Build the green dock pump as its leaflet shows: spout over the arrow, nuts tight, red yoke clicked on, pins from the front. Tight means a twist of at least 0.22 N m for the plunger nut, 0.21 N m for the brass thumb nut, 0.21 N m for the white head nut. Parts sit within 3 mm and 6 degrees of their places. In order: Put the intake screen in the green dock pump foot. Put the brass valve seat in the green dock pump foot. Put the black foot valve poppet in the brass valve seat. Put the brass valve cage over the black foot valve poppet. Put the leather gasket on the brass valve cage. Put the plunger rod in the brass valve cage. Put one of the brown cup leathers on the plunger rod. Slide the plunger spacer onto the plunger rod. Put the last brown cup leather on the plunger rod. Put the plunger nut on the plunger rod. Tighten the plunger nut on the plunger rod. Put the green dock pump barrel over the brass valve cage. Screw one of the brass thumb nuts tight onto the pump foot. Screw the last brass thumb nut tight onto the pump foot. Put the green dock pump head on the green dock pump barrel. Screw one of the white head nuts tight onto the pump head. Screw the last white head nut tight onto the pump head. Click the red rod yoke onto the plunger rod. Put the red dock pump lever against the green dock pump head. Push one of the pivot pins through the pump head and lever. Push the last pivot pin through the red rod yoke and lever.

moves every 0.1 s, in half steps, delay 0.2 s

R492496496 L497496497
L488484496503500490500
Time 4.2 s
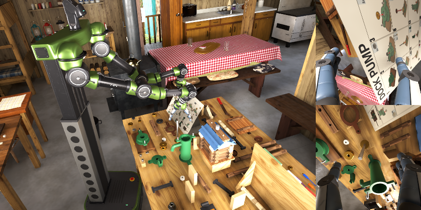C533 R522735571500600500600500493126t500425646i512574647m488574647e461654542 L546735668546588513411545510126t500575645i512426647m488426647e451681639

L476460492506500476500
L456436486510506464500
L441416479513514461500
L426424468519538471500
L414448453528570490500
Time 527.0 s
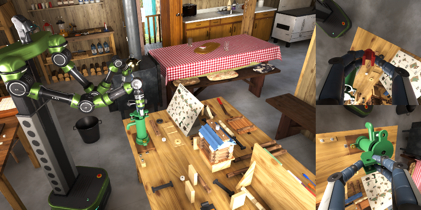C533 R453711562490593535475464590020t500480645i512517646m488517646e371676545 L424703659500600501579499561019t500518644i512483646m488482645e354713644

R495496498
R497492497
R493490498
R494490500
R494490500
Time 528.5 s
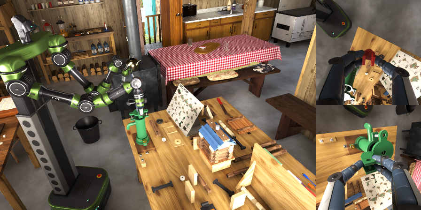C533 R452710563490593535475464590020t500480645i512517646m488517646e370676546 L424703659500600501579499561019t500518644i512483646m488482645e354713644

hold
R499488503
R498490501
R497494499
hold
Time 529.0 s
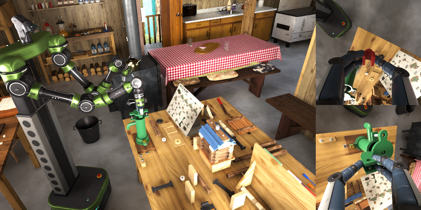C533 R452710563490593535474464590020t500480645i512517646m488517646e370675546 L424703659500600501579499561019t500518644i512483646m488482645e354713644

R496492495
R499492496
R499490496
R500490496
hold
R498490494
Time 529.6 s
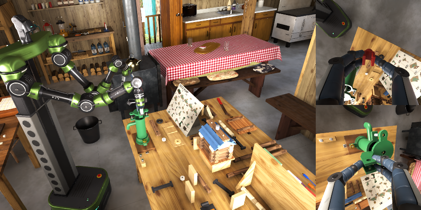C533 R453710563490593535474464590020t500480645i512517646m488517646e371675546 L424703659500600501579499561019t500518644i512483646m488482645e354713644

R495488493
R495492493
hold
R495496498
hold
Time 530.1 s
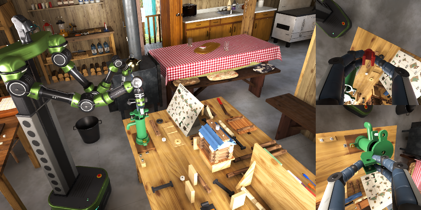C533 R453709563490593535474464590020t500480645i512517646m488517646e371674546 L424703659500600501579499561019t500518644i512483646m488482645e354713644

R492492496
R492490496
R494492496
R495496498
hold
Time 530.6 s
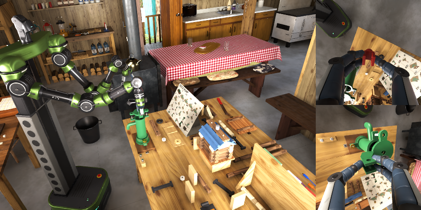C533 R453709563490593535474464590020t500480645i512517646m488517646e371675546 L424703659500600501579499561019t500518644i512483646m488482645e354713644

R495492498
hold
R496490500
R497494497
hold
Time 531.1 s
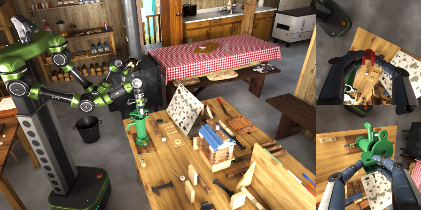C533 R453710563490593535475464590020t500480645i512517646m488517646e371675546 L424703659500600501579499561019t500518644i512483646m488482645e354713644

R495494498 Lt500477490i500520491m500522490
hold
hold
hold
hold
R497496497502498499500
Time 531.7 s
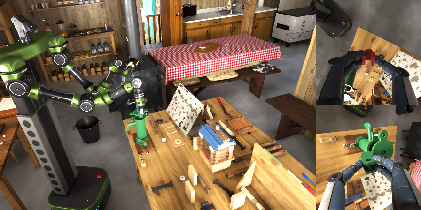C533 R453710563490593535475464590020t500480645i512517646m488517646e371675546 L424703659500600501579499561019t500518644i512483645m488482645e354713644

R497498499499496498500
R497502499497496499500
R497504499497496499500
R497506499
R497508497
R495508498
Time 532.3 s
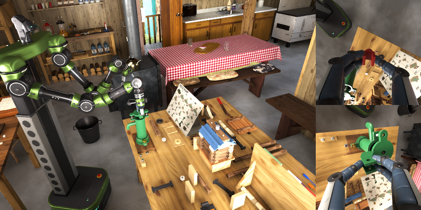C533 R453711563490594533472466590020t500480645i512517646m488517646e371675546 L424703659500600501579499561019t500518644i512483645m488482645e354713644

R495508498
R495508498
R495508498
R497508497
R497508497
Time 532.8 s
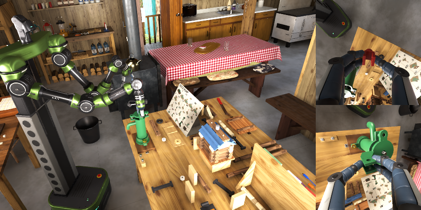C533 R453714563490594532472466590020t500480645i512517646m488517646e370676547 L424703659500600501579499561019t500518644i512483645m488482645e354713644

R497508499
R495508498
R495508498
R495508498
R495508498
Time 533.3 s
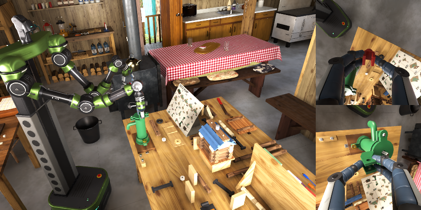C533 R453717563490594532472466590020t500480645i512517646m488517646e370677547 L424703659500600501579499561019t500518644i512483645m488482645e354713644

R496508500
hold
hold
R495492498500500500500
hold
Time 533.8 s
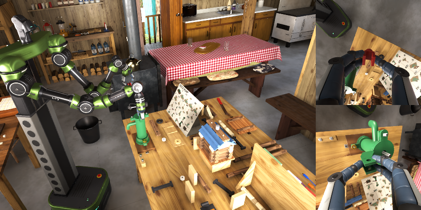C533 R453719563490594532472466590019t500480645i512517646m488517646e369678547 L424703659500600501579499561019t500518644i512483645m488482645e354713644

hold
hold
R497492497
hold
R497492497504500500500
hold
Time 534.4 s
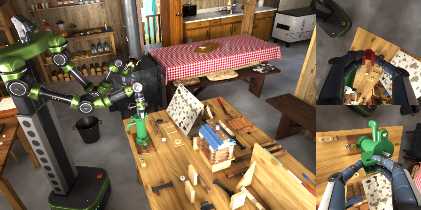C533 R453719563490594531472467590019t500480645i512517646m488517646e369678547 L424703659500600501579499561019t500518644i512483645m488482645e354713644

R496492495
hold
hold
R497492497
hold
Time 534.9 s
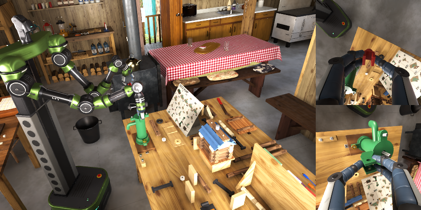C533 R453719563490594532472466590020t500480645i512517646m488517646e369678547 L424703659500600501579499561019t500518644i512483645m488482645e354713644

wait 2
R496498500t500523491i500481492m500482492
Rt500510497i500492497m500492497
Rt500499500i500501500m500501500
Rt500498500i500502500m500502500
R495498498t500497500i500503500m500503500
Rt500497500i500503500m500503500
Rt500490500i500511500m500510500
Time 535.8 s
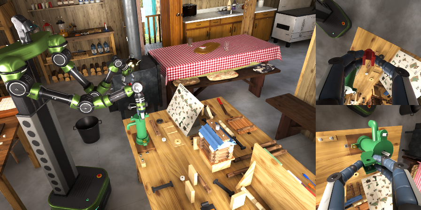C533 R453719563490594533472466590024t500478645i512519647m488519646e369677546 L424703659500600501579499561019t500518644i512483645m488482645e354713644

Rm500510500
Rt500494500
Ri500504500
hold
hold
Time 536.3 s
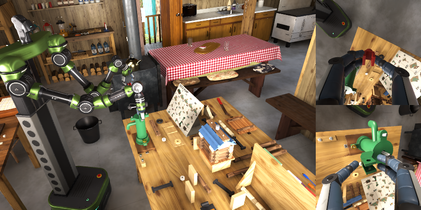C533 R453719563490594533472465590045t500468646i512530647m488530646e369677546 L424703659500600501579499561019t500518644i512483645m488482645e354713644

hold
hold
R494498496
R493498494
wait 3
R497494497t500499500i500501500m500501501
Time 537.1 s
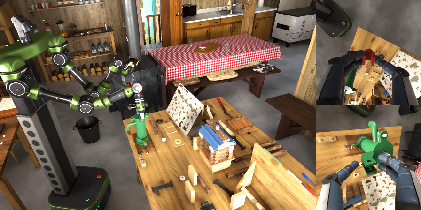C533 R452719562490594533472465590045t500468646i512531647m488530646e369678546 L424703659500600501579499561019t500518644i512483645m488482645e354713644

R500474489m500502501
R502450478
R502436461i500501500
R502438442
R498460409502502499500
R491486379504506500500
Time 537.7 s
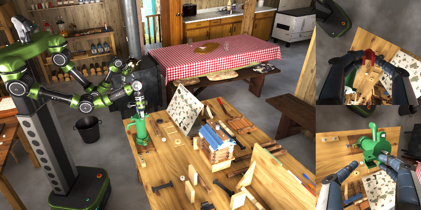C533 R453712559490594533472465590047t500467646i512532647m488532647e370676545 L424703659500600501579499561019t500518644i512483645m488482645e354713644

R482512353504508500500
R472526340504510499500
R460536336504512499500
R450544337502514499500
R439550343502516499500
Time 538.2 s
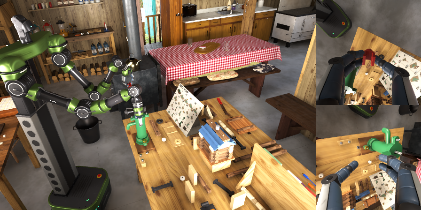C533 R451712535491593536476463590047t500467646i512532647m488532647e370679533 L424703658500600501579499561019t500518644i512483645m488482645e354713644

R429556349500518500500
R418560355500520500500
R410564363498522501500
R401568371496524501500
R394570377496526501500
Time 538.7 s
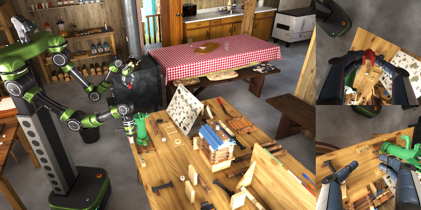C533 R440722505496593537486462592047t500467646i512532647m488532647e360690519 L424703658500600501579499561019t500518644i512483645m488482645e354713644

R386572384496526501500
R382572390494528502500
R378572396494528500500
R375572399494530500500
R371570401494530500500
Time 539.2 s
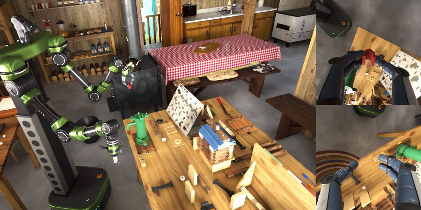C533 R420736482502594535503465593047t500467646i512532647m488532647e345703511 L424703658500600501579499561019t500518644i512483645m488482645e354713644

R372568403494532502500
R372566403493530503500
R375562406493528503500
R384556413494524500500
R396548421494522500500
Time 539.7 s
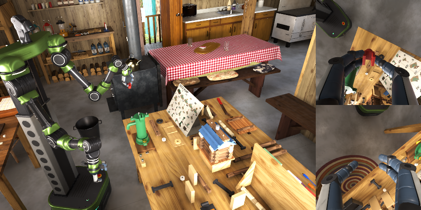C533 R396749462508595531522468592047t500467646i512532647m488532647e327713508 L424703658500600501579499561019t500518644i512483645m488482645e354713644

R413538432494518500500
R430528445496514500500
R453518464
R474510482498506501500
hold
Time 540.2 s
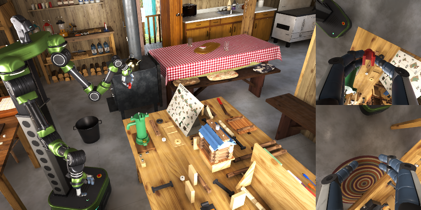C533 R378758447512596526534471590047t500467646i512532647m488532647e316716507 L424703658500600501579499561019t500518644i512483645m488482645e354713644

hold
hold
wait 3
R499498503
R500498504
hold
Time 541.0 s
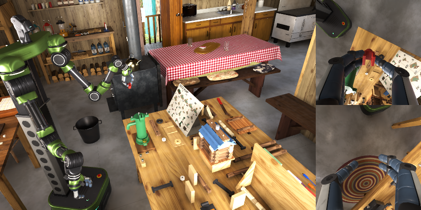C533 R376759446512596525536472589047t500467646i512532647m488532647e315717507 L424703658500600501579499561019t500518644i512483645m488482645e354713644

R499498503
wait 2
B501499503
B505496511
B512492523
R502500499 B518488535
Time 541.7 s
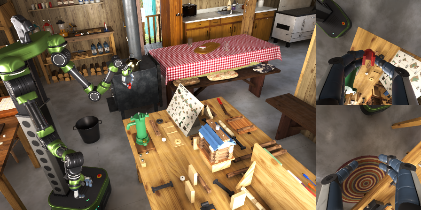C533 R377759446512596526535472589047t500467646i512532647m488532647e315717507 L424703658500600501579499561019t500518644i512483645m488482645e354713644

B524484546
B529481556
B534479565
B538477572
B540476578
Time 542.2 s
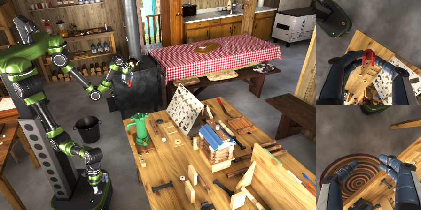C533 R404759453509596527523472593047t500467646i512532647m488532647e335717505 L422703669500600501570499571019t500518644i512483645m488482645e355713645

B541475581
B542474581
B542474580
B540476577
B537477573
